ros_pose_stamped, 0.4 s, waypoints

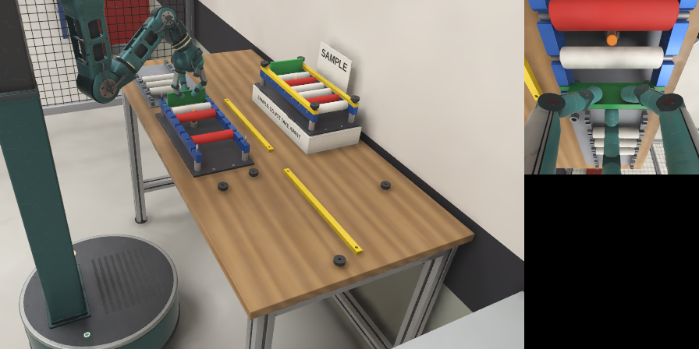R 360 91 96, 1 15 -99, -87 50 6, 24, tips 0 -22 153, 20 11 152, -14 8 153. Base. Camera -74 -1238 756, 40 72 -57, 90 -44 7
pose: {position: {x: 0.3598, y: 0.0912, z: 0.0956}, orientation: {x: -0.498, y: 0.864, z: 0.060, w: 0.041}}
gripper: {position: 0.0241}
thumb: {thumb_x: 0.0000, thumb_y: -0.0225, thumb_z: 0.1527}
index: {index_x: 0.0196, index_y: 0.0113, index_z: 0.1523}
middle: {middle_x: -0.0139, middle_y: 0.0080, middle_z: 0.1534}
base: {forward: 0.0000, left: 0.0000, turn_left: 0.000}

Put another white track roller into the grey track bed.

pose: {position: {x: 0.3593, y: 0.1169, z: 0.1560}, orientation: {x: -0.498, y: 0.865, z: 0.054, w: 0.041}}
gripper: {position: 0.0453}
thumb: {thumb_x: 0.0000, thumb_y: -0.0308, thumb_z: 0.1518}
index: {index_x: 0.0268, index_y: 0.0152, index_z: 0.1523}
middle: {middle_x: -0.0272, middle_y: 0.0161, middle_z: 0.1527}
